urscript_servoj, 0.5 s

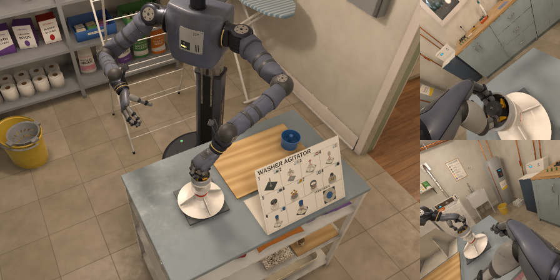R joints 32 43 -39 116 -114 41 -119, 503 -33 290, -12 87 -47, 99 13 0, 96, tips 15 -12 123, 21 106 124, 4 106 125, -13 107 122, -28 104 102. L joints 84 56 -95 80 99 -44 -19, 631 306 209, 0 1 -100, -79 61 1, 27, tips 15 -26 124, 23 -69 125, 5 -68 125, -10 -43 56, -22 -42 51. Torso joints 786. Base. Camera 1505 732 1455, -62 -28 -73, -43 90 2
servoj([0.5531, 0.7432, -0.6814, 2.0294, -1.9815, 0.7209, -2.0824]) # right
rq_move(0) # right
set_thumb([0.015, -0.012, 0.123]) # right
set_index([0.021, 0.106, 0.124]) # right
set_middle([0.004, 0.106, 0.125]) # right
set_ring([-0.013, 0.107, 0.122]) # right
set_little([-0.028, 0.104, 0.102]) # right
servoj([1.4599, 0.9696, -1.6539, 1.3912, 1.7257, -0.7694, -0.3233]) # left
rq_move(182) # left
set_thumb([0.015, -0.026, 0.124]) # left
set_index([0.023, -0.069, 0.125]) # left
set_middle([0.005, -0.068, 0.125]) # left
set_ring([-0.010, -0.043, 0.056]) # left
set_little([-0.022, -0.042, 0.051]) # left
set_torso([0.786])
set_base([0.000, 0.000, 0.0000])

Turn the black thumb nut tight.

servoj([0.5556, 0.7462, -0.6783, 2.0341, -1.9790, 0.7242, -2.0786]) # right
servoj([1.2895, 0.6922, -1.2262, 0.8335, 1.9464, -1.4422, -1.4432]) # left
rq_move(222) # left
set_thumb([0.017, -0.036, 0.122]) # left
set_index([0.022, -0.064, 0.124]) # left
set_middle([0.006, -0.063, 0.124]) # left
set_little([-0.022, -0.042, 0.050]) # left
set_torso([0.784])
set_base([0.000, 0.000, -0.0005])
